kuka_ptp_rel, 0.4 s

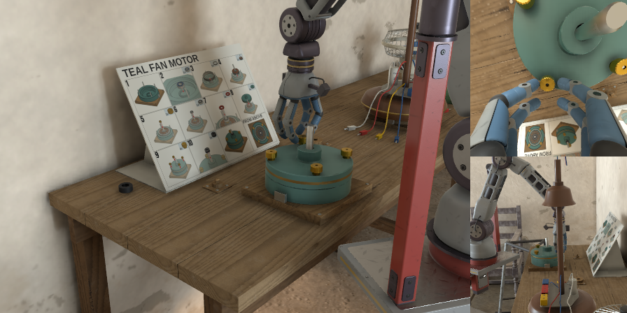R joints -21 19 117 0 43 -90, 752 169 111, 1 0 -100, -36 93 0, 28, tips 18 -22 147, 18 22 147, -18 22 146, -18 -22 146. Torso joints 298. Base. Camera -348 608 530, 90 -23 -38, -26 -97 0

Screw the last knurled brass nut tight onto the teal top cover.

PTP_REL {A1 -1.52, A2 -0.78, A3 1.18, A4 0.10, A5 -0.24, A6 -48.92}
GRIP(27.5)
